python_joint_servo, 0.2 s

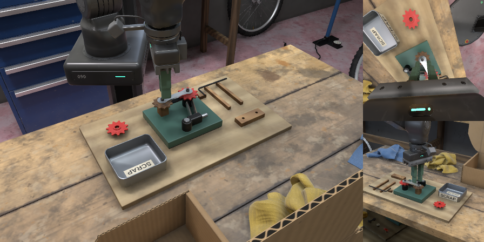R joints -35 33 84 0 62 114, 499 229 96, -1 0 -100, -98 -19 1, 18. Torso joints 426. Camera 1066 269 491, -76 -1 -65, -1 100 0
arm.servo_j([-0.611, 0.584, 1.473, 0.003, 1.089, 1.994])
arm.gripper.move(0.018)
torso.move(0.426)

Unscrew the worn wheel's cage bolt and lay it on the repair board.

arm.servo_j([-0.598, 0.595, 1.487, 0.000, 1.057, 2.137])
